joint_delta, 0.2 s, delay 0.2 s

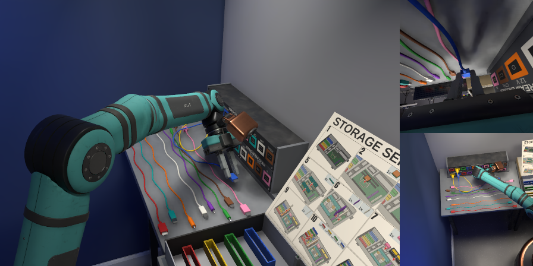R joints 12 22 84 -36 100 127, 737 -279 46, -51 -49 -71, 69 -72 0, 19. Camera -97 -401 641, 85 23 -48, 27 -96 2

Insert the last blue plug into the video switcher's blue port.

R458466504447433370481
